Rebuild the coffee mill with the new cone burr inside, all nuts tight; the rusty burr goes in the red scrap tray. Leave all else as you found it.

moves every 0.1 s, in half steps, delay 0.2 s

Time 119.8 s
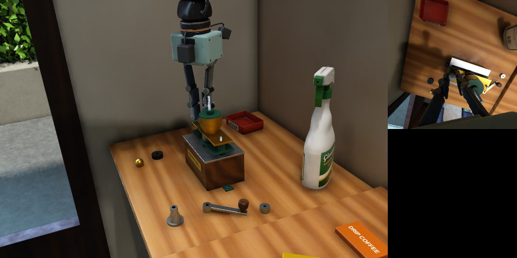C526 R499584450500600500582500442020e435472409

R500500500500498500500
R500500500500478500500
R499500498500452500500
R499500498500422500500
R499500498500398500500
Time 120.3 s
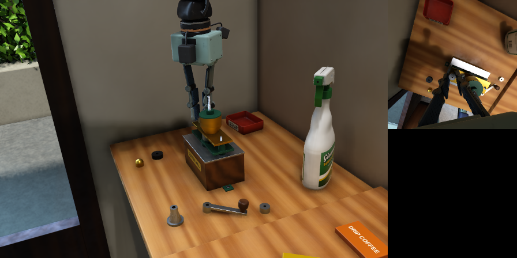C526 R499584450500600500588500452019e435472408

R499500498500386500500
R499500498500384500500e523498472
R499500498500382503500
R499500498500382503500
R499500498500382503500
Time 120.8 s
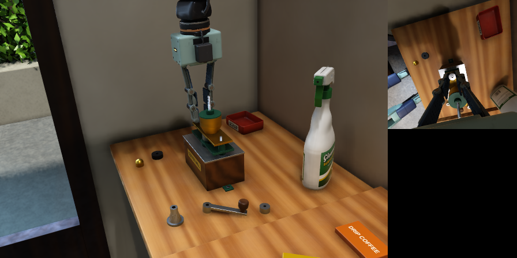C526 R499584450501600500588499547019e439471403

R499500498500382503500
R499500498498382501500
R499500498498382501500
R499500498498384501500
R499500498498382501500
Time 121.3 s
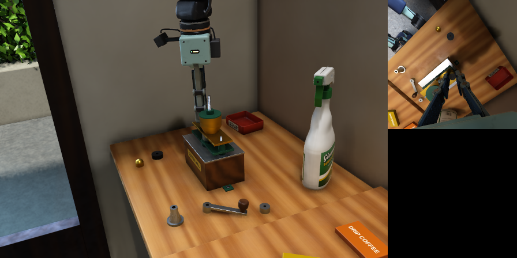C526 R499584450501600500496500600019e445471396

R499500498498382501500
R499500498498382501500e527512473
R499500498498380501500
R499500498500382503500
R499500498500382503500
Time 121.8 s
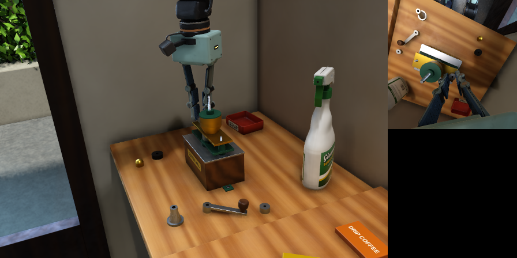C526 R499584450501600500409501541019e451473390

R499500498500384503500
R499500498500382503500
R499500498500382503500
R499500498498380501500
R499500498498384501500e530522474
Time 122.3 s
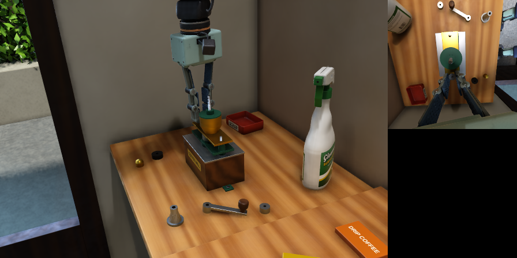C526 R499584450501600500423501436019e457476383

R499498498500384503500
R499498498500380503500
R499496498500382500500
R499496498500386500500
R500496500501402502500
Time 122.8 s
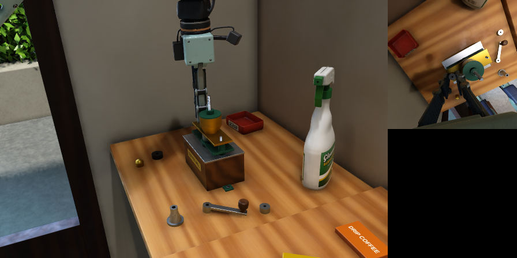C526 R499584450500600500523500403019e464482376

R500500500500424503500
R500498500500456500500
hold
R500498500500496500500
R500500500
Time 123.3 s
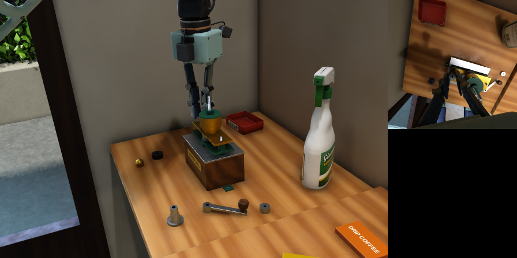C526 R499583450500600500580500440019e469487372

hold
hold
R500484500
R500464500500502500500
R497460505500518500500e489486499
R491472512500540500500
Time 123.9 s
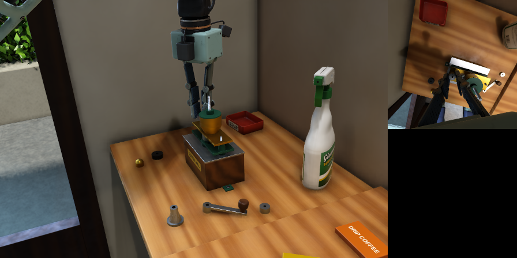C526 R499582450500600500580500440019e468486372

R483498526500566500500
R470522543500590500500
R465544550499602498500
R467554549499602498500
R470564543500604500500
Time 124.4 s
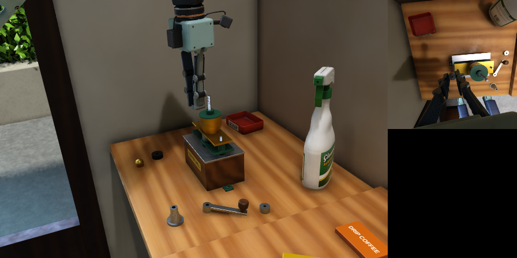C526 R495579455500600500543500410019e464483378

R474572538500606500500e493516553
R479576529500604497500e495518549
R485578520500602497500e494518548
R490572510502578499500e498520540
R495560504500544500500e503522526
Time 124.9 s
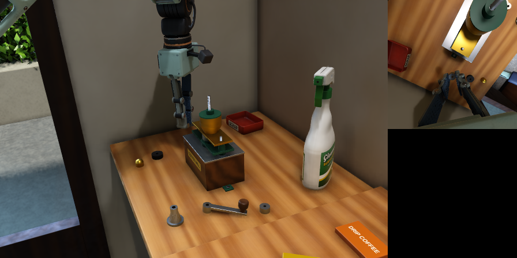C526 R488597467500600499449500414019e462486394

R498542501500520500500e505518516
R500526500e503510508
R500512500
hold
hold
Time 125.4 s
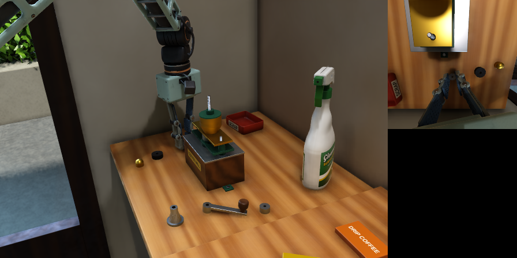C526 R486611468500600500419500441019e462491401

R500500500
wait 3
R500500500500500500540
R500500500500500500540
R500500500500500500540
R500500500500500500533
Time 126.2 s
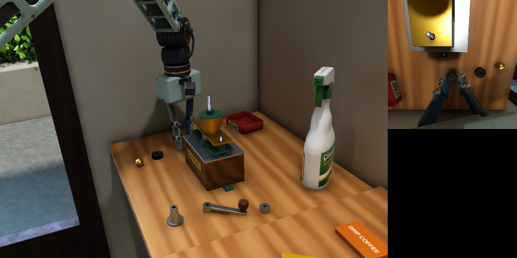C526 R486611468500600500419500441023e462491401

hold
hold
R500496500
R502474499
R503450495500502500500
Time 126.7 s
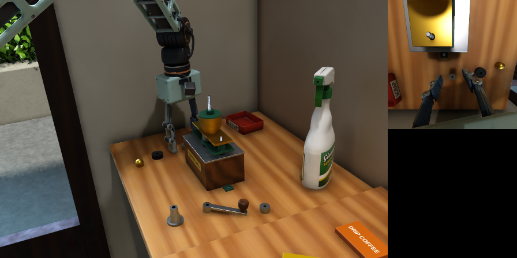C526 R486611468500600500419500441060e462491401

R509426485501506502500
R516412472500510500500
R524410459500514500500
R529416449500514500500
R534420440498514501500
